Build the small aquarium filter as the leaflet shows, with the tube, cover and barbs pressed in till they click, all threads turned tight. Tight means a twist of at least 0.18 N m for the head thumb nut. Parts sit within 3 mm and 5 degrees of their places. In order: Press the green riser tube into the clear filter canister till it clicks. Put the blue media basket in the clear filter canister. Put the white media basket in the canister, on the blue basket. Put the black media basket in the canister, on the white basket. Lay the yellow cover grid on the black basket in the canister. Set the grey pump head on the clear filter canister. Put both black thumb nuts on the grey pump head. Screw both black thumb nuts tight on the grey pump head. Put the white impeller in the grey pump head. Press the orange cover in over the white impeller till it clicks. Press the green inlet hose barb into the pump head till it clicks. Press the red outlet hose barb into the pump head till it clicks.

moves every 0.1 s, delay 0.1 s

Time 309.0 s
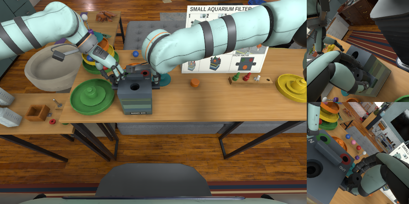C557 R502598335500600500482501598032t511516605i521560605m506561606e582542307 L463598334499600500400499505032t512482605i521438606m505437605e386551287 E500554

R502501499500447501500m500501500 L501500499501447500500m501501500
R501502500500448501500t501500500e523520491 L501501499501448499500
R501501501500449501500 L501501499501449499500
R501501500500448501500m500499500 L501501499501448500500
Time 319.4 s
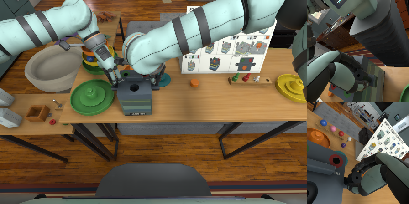C557 R502599335500600500547500588023t512521604i521556606m505556606e560528307 L463599333499600500425500566023t512479605i520443605m505443606e399553298 E500554

R500500498500497500500t500498500i500501500m500501500 L500500498501497500500t500501500i500498500m500498500
R501500498500487500500t500498500i500502500m500502500 L500500498501487500500t500502500i500497500m500498500
R501501498500468500500t500497500i500502500m500502500 L501501498500467500500t500502500i500497500m500497500
R501501498500453501500t501496500i500506499m500506499 L501501498500453500500t500504499i500496500m500495499
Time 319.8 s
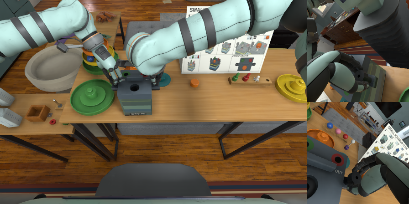C557 R502599334500600500524500597028t511518604i521558606m505560606e568532308 L463599333499600500411499545028t512481605i520441605m505440606e394553294 E500554

R501501499500448501500i499505500m501505499 L501501499500448500500e472485474
R502501499500447500500 L501501499501447500500t501502500
R503501499501446500500m501500500 L501500499501446500500i500499500m501500500
R502501499501447501500m500499500 L501501498501447499500
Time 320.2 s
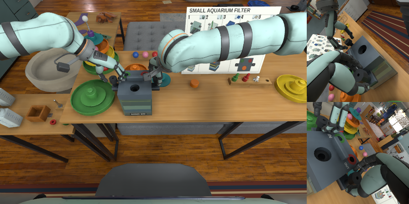C557 R502600335501600500446501584035t512516604i520563606m506564605e588545305 L463599334498600500406498466035t513484604i520438605m505436605e384545285 E500554

R501501500500448501500 L501501498501449499500
R500501501499448501500 L501500499500449499500
R500500501500448501500 L501500500501447499500
R500500500500447501500 L500500501501446500500
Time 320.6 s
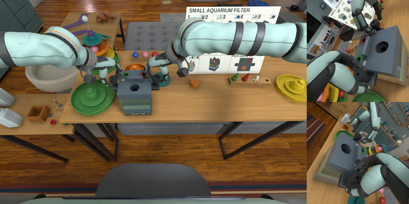C556 R503600335501600500402501521035t512515604i520563606m505563605e592551304 L463600334499600499457499410035t513484605i520437605m506437605e385541286 E500554

R500501499500446500500 L500500500501446500500
R500501499500447500500 L501500500501446500500
R500500498500447500500 L501500499501446501500e548475529
R500500498500455500500 L500500499500455502500
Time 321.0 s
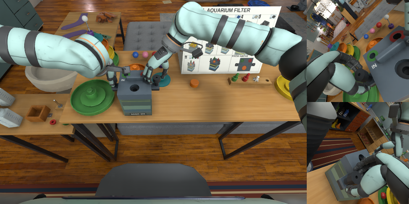C557 R502599335500600500418500443035t512515604i520563606m505563605e579558308 L463599333501600500537500407035t513484605i520437605m506437605e401534298 E500554

R500500498500476500500 L500499499500476502500
R499500498501493500500 L500499498
hold
R500501498500500499500 L500501498500500500500
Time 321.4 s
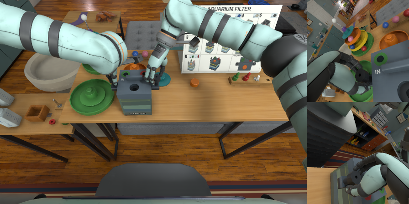C557 R502598334499600500432500426035t512515604i520563606m505563605e573558309 L463598333499600500556501417035t513484605i520437605m506437605e408529300 E500554

hold
hold
hold
hold
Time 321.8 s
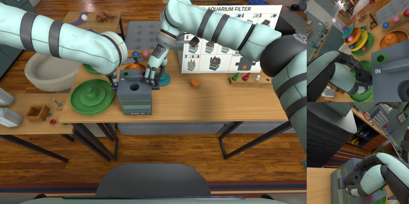C557 R502599335500600500432500426035t512515604i520563606m505563605e573557309 L463598333500600500556500417035t513484605i520437605m506437605e408529300 E500554

L501501499
R500500498
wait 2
R501501498t500501500i500497499m500499500 L500501499t500498500i500501500m500502500
R501501498500501500500t500505500i500494499m500495500 L499501499500501500500t500495500i500504500m500505500
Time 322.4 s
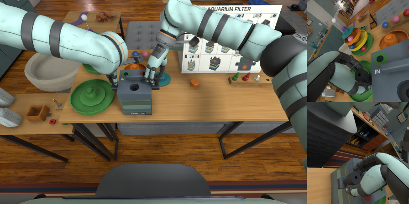C557 R502599335500600500432500426035t512515604i520563606m505563605e573557309 L463598334500600500556500417034t513484605i520437605m506437605e408530300 E500554

R500501498500502500500i500495500 Lt500495500
Rt500504500i500496500m500495500 L500501499500501500500t500495500i500504500m500505500
R500500498500502500500t500499500i500496500m500495500 L501501499500502500500t500496500i500504500m500505500
R500500498500506500500i500495500m500495500 L501500499500506500500t500501500i500504500m500505500
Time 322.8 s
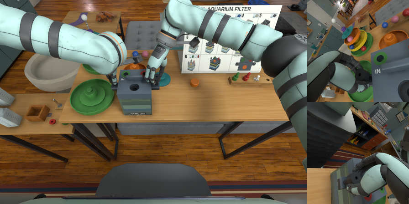C557 R502599334500600500431500428026t512518604i520557605m505557605e574557309 L463599334500600500554500416025t513480605i520442605m506443605e407530300 E500554

R500501499500524500500i500496500m500495500 L500501498500524500500t500499500i500499500m500501500
R501501499500543500500i500496500m500501500 L500501498500543500500t500493499i499501500m500502499
R502501499501552500500t501504499i500499499m500498499 L501501498500552500500t501487497i499504499m499504498
R502501499501554501500t501509499i499497499m500496499 L501501498500554500500t501486496i499507498m499506497
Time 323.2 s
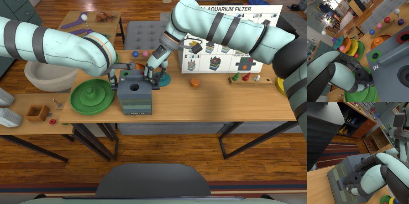C557 R502599334501600500406501466025t512517604i520554606m505555605e587556305 L463599333499600499512500401023t513478605i520441605m506444605e393538292 E500554

R502500499500554501500t501514497i499494498m500493497 L501501498500554500500i499508498
R502500499500553501500m499492497 L501501498499553499500t500488497i499509498m500508498
R501500499500552501500 L501500499499552499500
R501500498500552501500t501510498i499494498 L501500499500552499500i499509498
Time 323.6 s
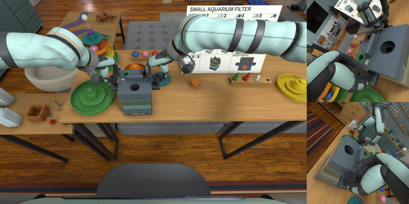C557 R502599334501600500410501545021t512521604i520554605m505556605e593545303 L463599333498600499436498423021t513476604i520441605m504444605e383542283 E500554

R502500498500553501500 L501500499500552499500
R502500498501554500500 L501500499500553499500
R501500499501554500500 L501500498499553499500
R500500499501554500500e450470508 L501500498499554500500
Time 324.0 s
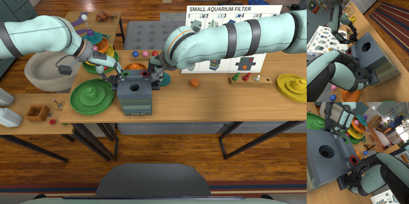C557 R502599334499600499470501595021t513521604i521554605m505556605e580537306 L462599334499600501400499492021t514476604i520441605m504444606e386549288 E500554

R500500498500554499500 L501500497499554500500
R501500498500551499500 L500500497499551500500
R500499497501533499500 L500500498500533500500
R500499497501512499500
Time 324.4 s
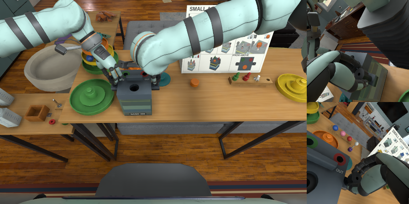C557 R502599334499600500544501590021t512521604i520554605m505555605e560525306 L463599333500600500423500563021t512476604i520442605m504444606e398553297 E500554

Rt500508498i499495499m500493497 L500500497500502501500e504494502
Rt500507498i499496499
Rt500507499m500494498
Rt500506499i499497499m500495498 L500500498t500490497i499507498m501506497
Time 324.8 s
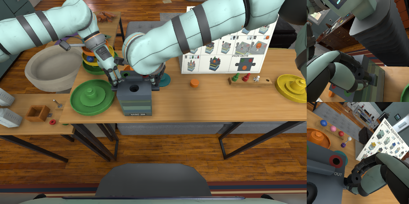C557 R502599334499600500548500588022t512520604i520553605m505555605e559526307 L463600334500600500426500568021t512477605i520442605m504444606e399553298 E500554

Rt500502500i500499500m500498500 L500500498500498500500t500496499i500502499m500503499
R500501498500498500500t500499500i500501500m500501500 L499500498500497500500t500501500i500499500m500499500
R500500498500497500500i500501500m500501500 L499500497500496501500i500498500
R500500498500495500500t500498500i500502500m500502500 L500500497500494501500t501502500i500498500m500498500
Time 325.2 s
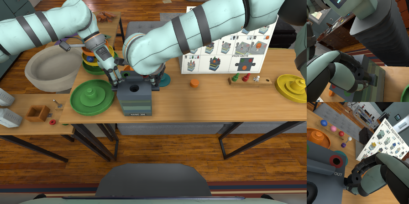C557 R502599334500600500546500589024t512519604i520555605m505557606e559526307 L463599334500600500425500566024t512478605i520441605m504442606e398552298 E500554

R500501498500478500500t500497500i500502500m500502500 L500500498500477500500t501502500i500498500m500498500
R500501498500458500500t500495500i500506500m500506500 L500501498500457500500t501506500i500495500m500495500
R501500499501449500500t500498500i500507500m500506499 L500501499500448500500i500496500m501494499
R502501499501447500500i500505500m500504499 L501500499501446500500i500499500
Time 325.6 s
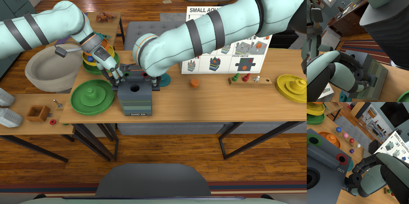C557 R502599334500600499504501600032t512515604i520559605m505561606e576535307 L463600334499600500404499527032t513482605i520437605m504438606e389551290 E500554

R503501499500447500500 L502500499501446500500m501499499e482476479
R503501499500447501500t501500500 L502500499500446499500m500501500
R501501500500448501500 L501500498500448499500
R501500500500450501500 L501500498501451499500m500501500
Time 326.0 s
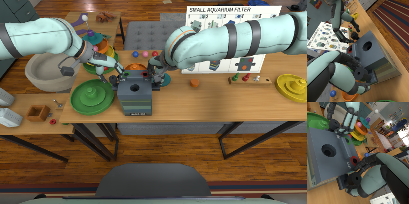C557 R502599334501600500431501572035t512515604i520563605m505564605e591544304 L462599334498600499414498448036t513484605i520437605m505436605e383541283 E500554

R500500500500450501500 L501501499501450499500
R500501500500448501500 L501500500501448499500
R500501500500447501500 L501500500501446500500
R500501500500447500500 L501500500501446500500
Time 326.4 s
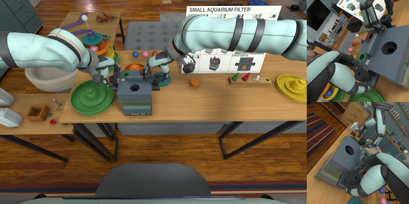C557 R503599335501600500400501503035t513515604i520563605m505564605e590553305 L463599334500600499475499403035t513484605i520437605m505436605e390538290 E500554

R500501499500446500500 L501500499501446501500
R500501498500447500500 L501500498500447501500e551474527
R499500498500463500500 L501500499500463501500
R499500498501485500500 L500500498500485501500
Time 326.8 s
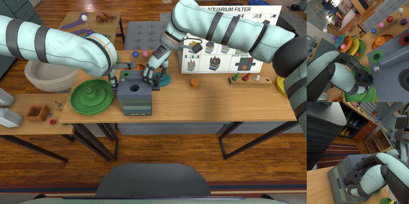C557 R502599334499600500427499432035t513515604i520563605m505564605e574557309 L463599334501600500550500413035t513484605i520437605m505436605e407529299 E500554

R500500497
R500500497500500499500
L500500499500500501500
hold
